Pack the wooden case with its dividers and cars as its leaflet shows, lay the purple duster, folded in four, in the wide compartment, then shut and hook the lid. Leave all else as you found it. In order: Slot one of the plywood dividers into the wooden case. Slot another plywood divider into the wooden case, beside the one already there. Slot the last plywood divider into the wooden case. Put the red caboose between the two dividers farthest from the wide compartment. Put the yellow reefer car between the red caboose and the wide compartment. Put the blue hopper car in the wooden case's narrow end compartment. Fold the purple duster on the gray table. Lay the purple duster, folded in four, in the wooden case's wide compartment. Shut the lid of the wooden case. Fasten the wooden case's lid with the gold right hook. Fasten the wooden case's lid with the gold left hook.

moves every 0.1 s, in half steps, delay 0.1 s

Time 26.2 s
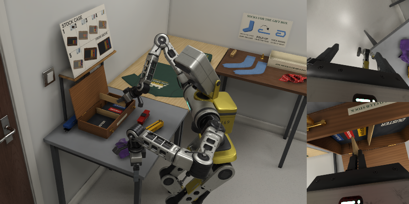C534 R463776664431565531459500409004e524686689 L497766508500600500485500599110e561721476

Re498512516
Re500512516
hold
hold
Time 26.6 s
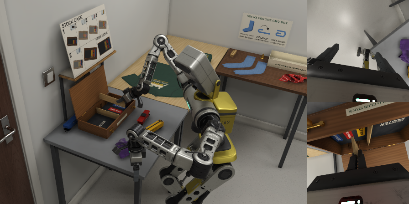C534 R463776664431565531459500409004e524688692 L497766508500600500485500599110e561721476

R500498500500502500500
hold
hold
R502508501e496512509
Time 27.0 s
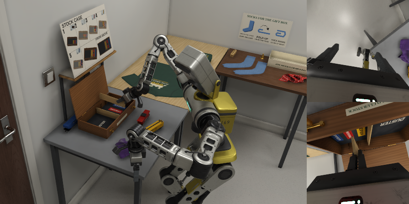C534 R463776664431565531459500409004e523688691 L497766508500600500485500599110e561721476

R506516502e490522514
R506516500e490522514
R507510498500502500500e493518513
R505508497e495518511
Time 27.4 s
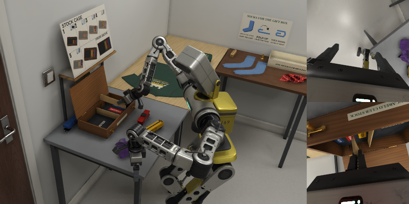C534 R464779664431565532458500409004e522692694 L497766508500600500485500599110e561721476

R504508499e497516512
R502510501499500498500e496518514
R500514500e494520513
R500518500499500496500e493522513
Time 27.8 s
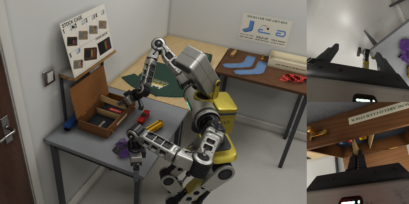C534 R464782664432566532458500409004e521696697 L497766508500600500485500599110e561721476

R498522499498500493500e494524515
R498524501497500495500e494528515
R498528501497500497500e492526508
R498534501499500498500e485522500
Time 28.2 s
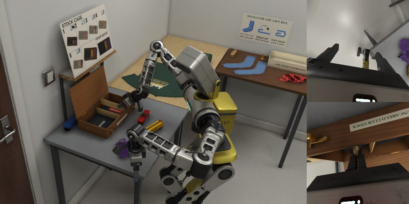C534 R464787664435569531458500409004e519702699 L497766508500600500485500599110e561721476

R500538500
R500532500
R500522500
R500510500
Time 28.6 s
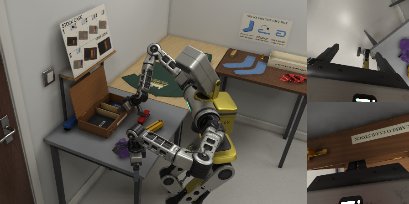C534 R464793665435570530458500409004e515706698 L497766508500600500485500599110e561721476

hold
hold
hold
hold
R500500500500500500510
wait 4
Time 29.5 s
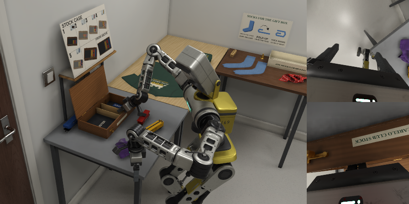C534 R464794665435570530458500409014e515706698 L497766508500600500485500599110e561721476

hold
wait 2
R500488500
R500474500
R501456504
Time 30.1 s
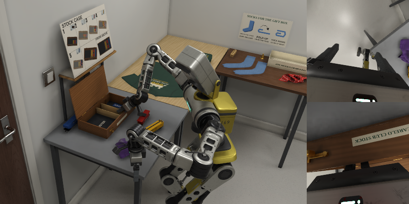C534 R464792665435570530458500409014e517704698 L497766508500600500485500599110e561721476

R502444515500496500500
R507454537500482500500
R513472553500470500500
R513486553500468500500
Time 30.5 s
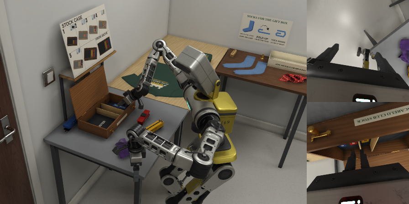C534 R465782670433570524466500406014e532702711 L497766508500600500485500599110e561721476

R511490544500472500500
R510492540500474500500
R510494540502476501500e571490521
R512492549502472501500e561438487
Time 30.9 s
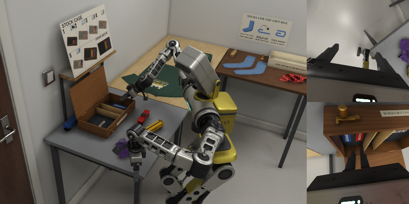C534 R468780680429570508488499401014e551706722 L497766508500600500485500599110e561721476

R516490564500466500500e562412469
R521488576500462500500
R518490579500454500500
R510492581498446499500
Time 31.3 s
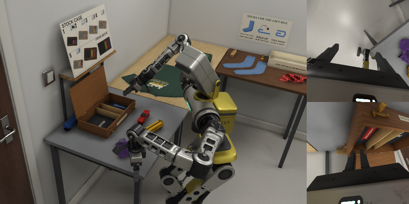C534 R471778694429569489515500401014e563691716 L497766508500600500485500599110e561721476

R491498582499446498500
R467506578501450498500
R446512564500454500500
R437516550500456500500
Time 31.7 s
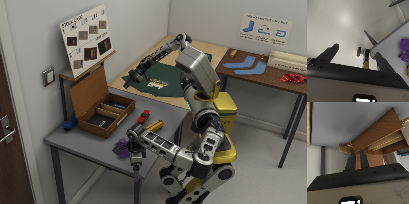C534 R467778712439570463552500415014e553697717 L497766508500600500485500599110e561721476

R454512533500470500500e453570523
R481504516e496548522
R497498503e520528518
Re523526516
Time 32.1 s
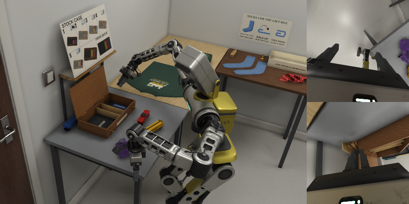C534 R460780718447570452567500425014e549708722 L497766508500600500485500599110e561721476

Re521528516
Re519528515
Re517528513
Re515530512
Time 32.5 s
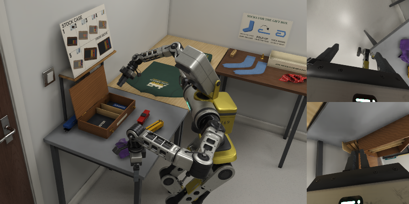C534 R459780718446570453566500425014e553714725 L497765508500600500485500599110e561721476

Re516530510
Re512530509
R500500500e514530508
R498500501500500500506e511530507
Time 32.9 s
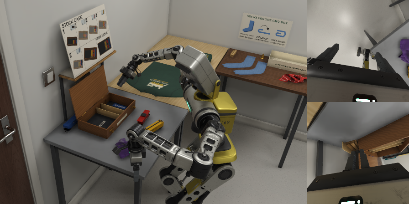C534 R459780718446570453566500425014e556721727 L497766508500600500485500599110e561721476

R481504503500496500500e494566507
R456510509500492500500e465624499
R443518512500494500500e441642480
R438522506500496500500
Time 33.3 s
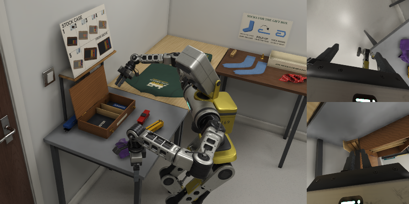C534 R451782719448569450569500428020e549743726 L497766508500600500485500599110e561721476

R436520500500496500500
R435518495502496501500
R445516496502496501500
R463510499
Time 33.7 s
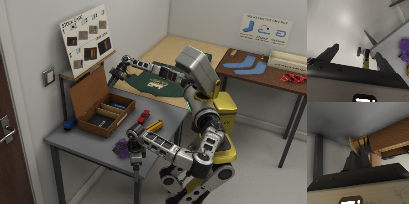C534 R439786718450569448571499430020e531753716 L497766508500600500485500599110e561721476

R480504499
R492502500502500501500
hold
hold
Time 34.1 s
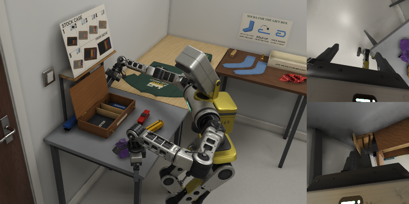C534 R436787718450570448572500431020e527752713 L497766508500600500485500599110e561721476

hold
hold
R498500499500500500494
R493506496
R488512491
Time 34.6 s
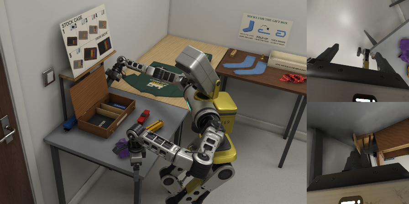C534 R435787718450570449572500431014e526752713 L497766508500600500485500599110e561721476

R485518488
R485520486498502499500
R485522486
R485522486
